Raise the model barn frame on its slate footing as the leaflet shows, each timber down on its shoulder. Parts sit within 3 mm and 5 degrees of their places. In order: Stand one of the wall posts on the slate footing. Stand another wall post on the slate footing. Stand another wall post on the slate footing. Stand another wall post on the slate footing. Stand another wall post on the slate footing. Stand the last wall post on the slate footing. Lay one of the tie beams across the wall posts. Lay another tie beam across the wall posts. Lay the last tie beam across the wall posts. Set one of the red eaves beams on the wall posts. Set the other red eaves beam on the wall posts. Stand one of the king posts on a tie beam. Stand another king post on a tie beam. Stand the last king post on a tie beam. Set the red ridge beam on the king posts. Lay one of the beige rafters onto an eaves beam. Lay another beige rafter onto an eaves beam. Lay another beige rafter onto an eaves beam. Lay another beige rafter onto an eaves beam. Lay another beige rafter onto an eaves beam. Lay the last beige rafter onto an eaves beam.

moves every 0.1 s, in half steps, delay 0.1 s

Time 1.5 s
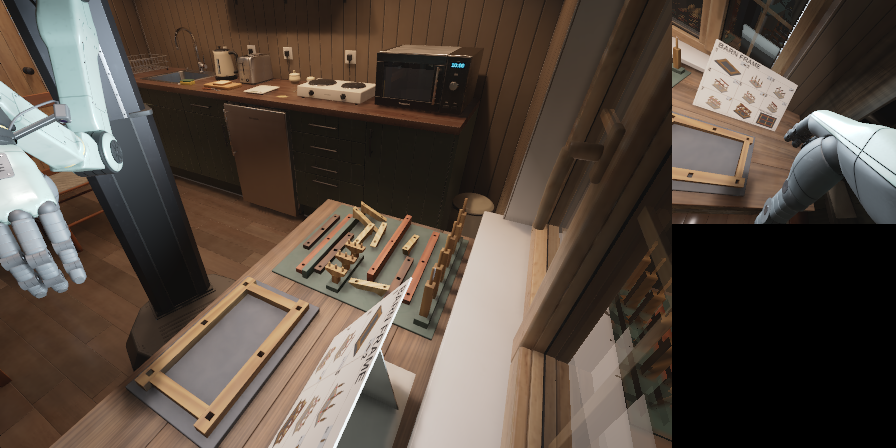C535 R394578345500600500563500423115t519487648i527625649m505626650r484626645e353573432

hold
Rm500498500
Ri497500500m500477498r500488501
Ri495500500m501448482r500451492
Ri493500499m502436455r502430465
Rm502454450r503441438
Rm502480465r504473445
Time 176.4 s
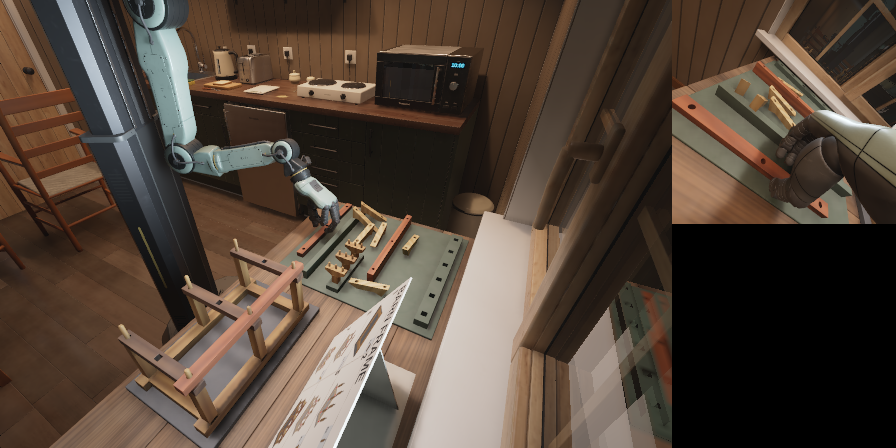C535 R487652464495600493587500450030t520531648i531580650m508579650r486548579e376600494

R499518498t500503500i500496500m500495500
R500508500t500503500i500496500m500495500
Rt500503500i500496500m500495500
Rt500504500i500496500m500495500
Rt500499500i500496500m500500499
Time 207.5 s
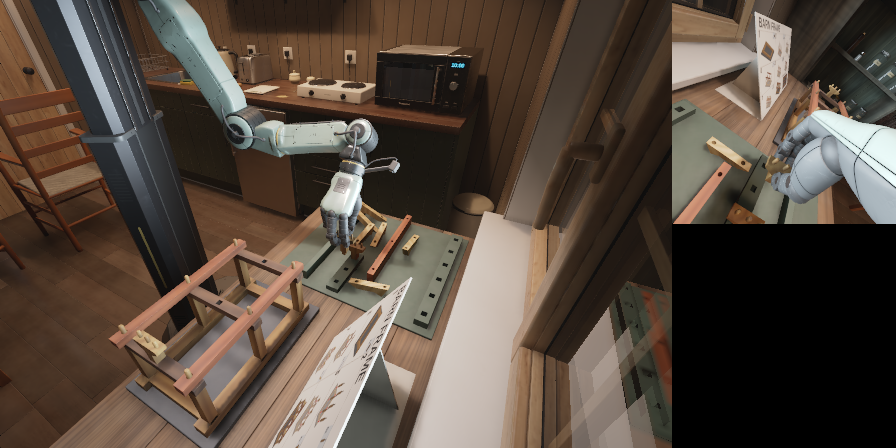C535 R502621415500600497450498413013t519538648i531569650m507570650r486545571e433573475

R442430450
R433442442
R426456434500502500500
R424468431
R419478429
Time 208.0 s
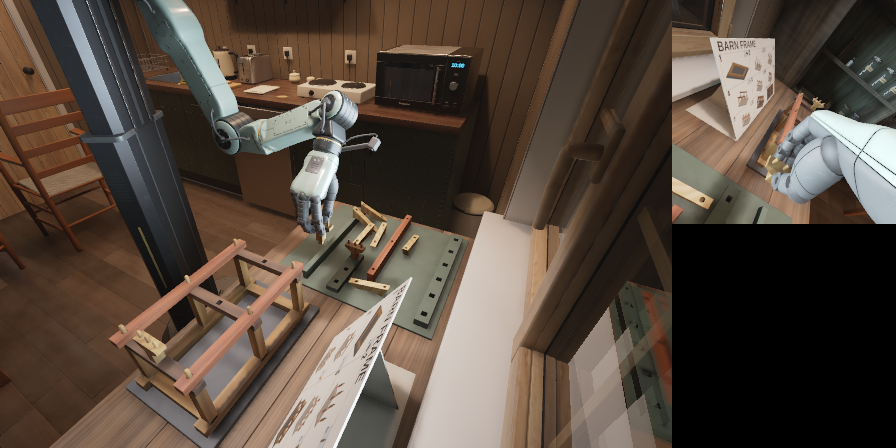C535 R485605399501600498449498414013t519538648i531569650m507570650r486545571e425576470

R419486429
R419490429500502500500
R419492429
R419492429498502501500
R419494429498502501500
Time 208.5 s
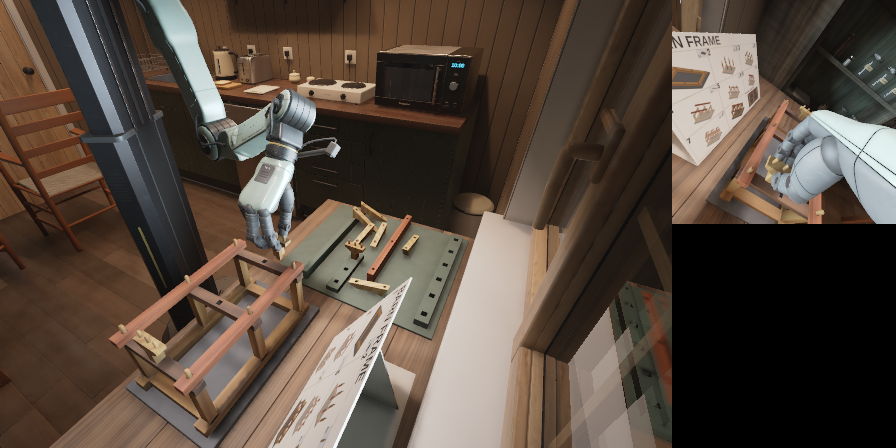C535 R462602379501600499448499414013t519538648i531569650m507570650r486545571e416577463

R419496429
R421500431
R430510439
R445520450
R468526472
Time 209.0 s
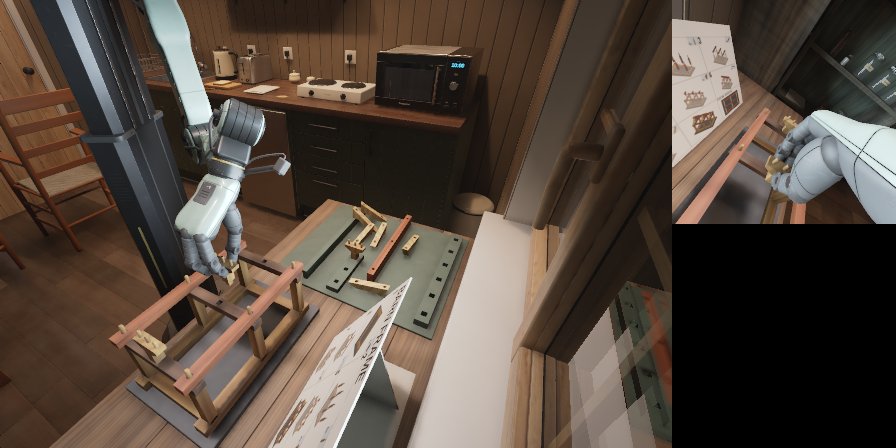C535 R441602361500600499448499415013t519538648i531569650m507570650r486545571e410577457

R489528491
R501518502
hold
hold
hold
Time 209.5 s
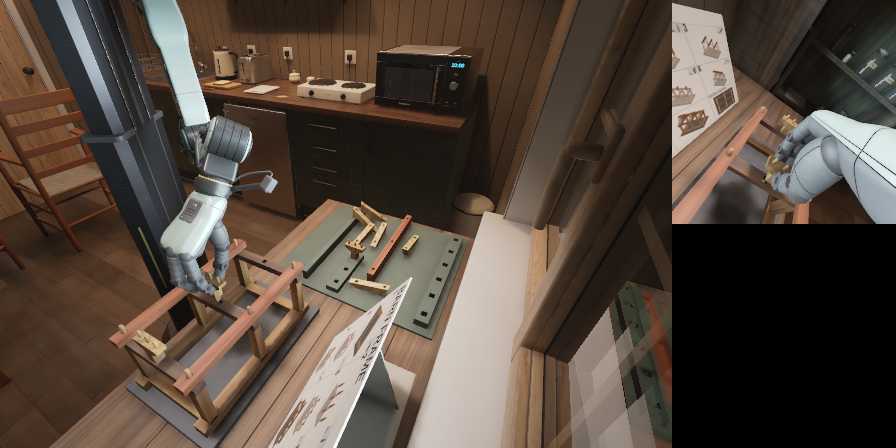C535 R439607359500600498448499415013t519538648i531569650m507570650r486545571e409577458

hold
hold
hold
R500502500
R502506499
R503510497
